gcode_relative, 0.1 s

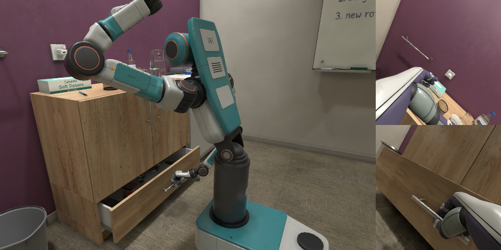R 429 -133 169, 41 37 -83, 80 29 53, 0, tips 17 47 119, 21 60 122, 6 46 121, -8 29 69, -17 30 59. L 451 156 1117, 65 -71 -28, -73 -68 4, 93, tips 15 10 122, 21 -103 119, 4 -105 123, -13 -106 119, -28 -101 98. Camera -310 904 993, 49 -82 -31, -86 -51 -1

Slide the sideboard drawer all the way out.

T1 G91 G1 X-18.8 Y0.2 Z-0.1 A-0.6 B1.4 C0.1 S0.1
T1 M100 (ring) 0.0 0.2 -1.2
T2 G91 G1 X1.3 Y0.2 Z0.3
